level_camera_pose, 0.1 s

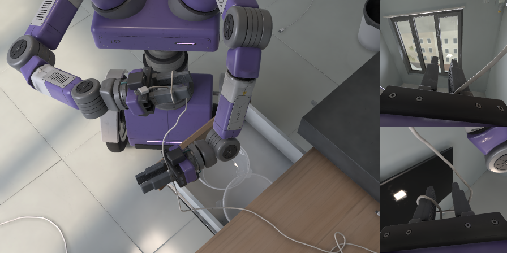R -35 899 613, 96 -28 -4, 7 10 99, 32. L -145 1149 496, -88 0 -47, 45 -27 -85, 22. Camera 1410, -2 87 49, 100 3 0
R491725403596472496507510599032 L464787374412500453545473415022

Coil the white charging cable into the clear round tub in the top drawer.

R491724403596472496514536592066
